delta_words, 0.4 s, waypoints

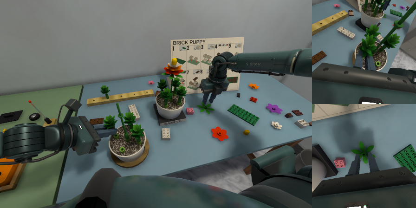R 258 450 472, 0 100 0, 98 0 17, 24. L -150 376 251, 59 61 54, 68 -1 -73, 8. Base. Head -19 45. Camera 498, 0 71 71, 100 0 0

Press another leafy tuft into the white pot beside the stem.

R right 0 L down 17 tipaway 0 close 8 B500500500
